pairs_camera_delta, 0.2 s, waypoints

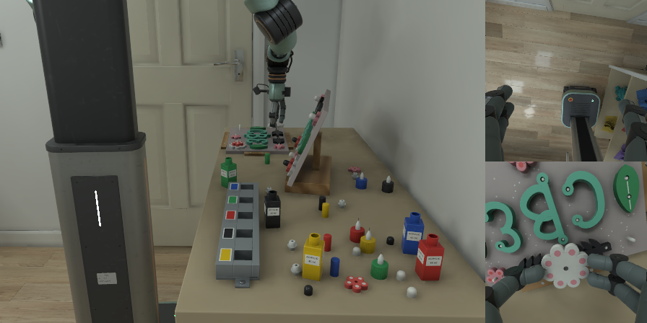R 116 -126 1450, 0 94 33, 28 -32 91, 46, tips 0 -32 130, 12 31 131, -12 31 131. L -558 -409 1569, 0 94 33, 100 -2 4, 126, tips 0 75 145, 12 -74 147, -12 -74 147. Base. Camera 420, 0 -94 -33

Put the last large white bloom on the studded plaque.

R: position x=-49 y=-15 z=+37 rotation rx=+0.3 ry=+4.4 rz=+1.6 grip=-15 thumb thumb_x=+0 thumb_y=+5 thumb_z=-2 index index_x=+0 index_y=-4 index_z=-1 middle middle_x=+0 middle_y=-3 middle_z=-1 | L: position x=+0 y=+0 z=+0 rotation rx=-0.1 ry=+0.0 rz=+0.0 | base forward=+0 left=+0 turn_left=+0.0
